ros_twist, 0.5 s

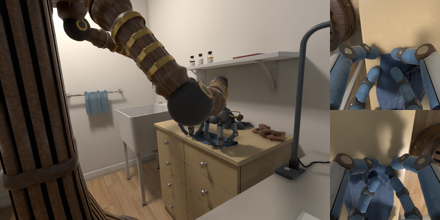R 594 -242 172, 0 0 -100, -70 71 0, 39, tips 0 -30 179, 29 0 179, 0 29 178, -29 0 178. L 596 -25 173, 0 0 -100, 71 70 0, 39, tips 0 30 179, 30 0 179, 0 -29 179, -29 0 178. Base. Camera 0 -781 494, 48 86 -18, 86 -50 -7

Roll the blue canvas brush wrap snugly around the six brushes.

right_twist: {linear: {x: 0.001, y: 0.001, z: -0.018}, angular: {x: 0.00, y: 0.00, z: 0.00}}
right_gripper: {position: 0.039}
right_thumb: {thumb_x: 0.000, thumb_y: 0.000, thumb_z: 0.000}
right_index: {index_x: 0.000, index_y: 0.000, index_z: 0.000}
right_middle: {middle_x: 0.000, middle_y: 0.000, middle_z: 0.000}
right_ring: {ring_x: 0.000, ring_y: 0.000, ring_z: 0.000}
left_twist: {linear: {x: 0.001, y: 0.000, z: -0.018}, angular: {x: 0.00, y: 0.00, z: 0.00}}
left_gripper: {position: 0.040}
left_thumb: {thumb_x: 0.000, thumb_y: 0.000, thumb_z: 0.000}
left_index: {index_x: 0.000, index_y: 0.000, index_z: 0.000}
left_middle: {middle_x: 0.000, middle_y: 0.000, middle_z: 0.000}
left_ring: {ring_x: 0.000, ring_y: 0.000, ring_z: 0.000}
cmd_vel: {linear: {x: 0.000, y: 0.000}, angular: {z: 0.000}}
